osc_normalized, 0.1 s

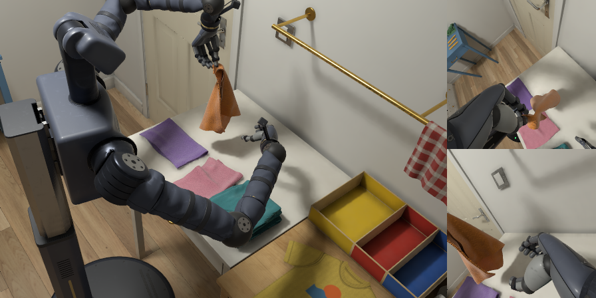R 594 40 998, -30 80 -52, 94 34 -1, 56, tips 15 11 124, 21 83 125, 4 82 125, -13 82 121, -27 85 110. L 531 228 1187, 12 -48 -87, 20 -84 50, 0, tips 11 -36 125, 21 -49 125, 4 -50 126, -13 -46 122, -28 -49 109. Base. Camera -91 -1002 2095, 35 63 -69, 90 -44 6

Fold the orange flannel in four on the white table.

[-0.017, 0.045, -0.010, 0.028, 0.011, 0.060, 0.00, 0.000, 0.010, 0.000, 0.000, -0.015, 0.002, 0.000, -0.007, 0.000, 0.000, 0.000, 0.000, 0.000, 0.000, 0.000, 0.000, 0.000, 0.000, 0.000, 0.000, 0.000, 1.00, 0.000, 0.000, 0.000, 0.000, 0.000, 0.000, 0.000, 0.000, 0.000, 0.000, 0.000, 0.000, 0.000, 0.000, 0.000, 0.000, 0.000, 0.000]
